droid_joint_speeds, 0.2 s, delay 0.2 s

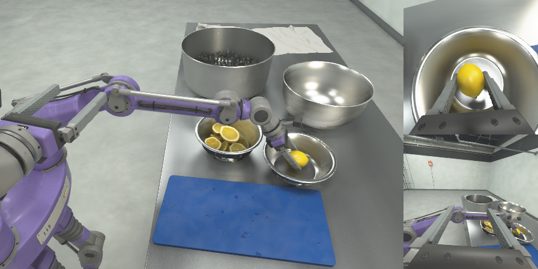R joints 33 -14 88 87 111 87, 332 -123 1355, 20 98 -7, 98 -20 -3, 80. L joints -1 68 92 9 47 165, 869 141 930, 63 -12 -77, -21 -98 -2, 57. Torso joints 331. Camera 559 -545 1639, -1 75 -66, 100 2 1

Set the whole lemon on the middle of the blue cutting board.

[0.00, 0.00, 0.00, 0.00, 0.00, 0.00, 0.00, -0.03, -0.47, -0.01, 0.05, 0.01, -0.08, 0.36, 0.000]
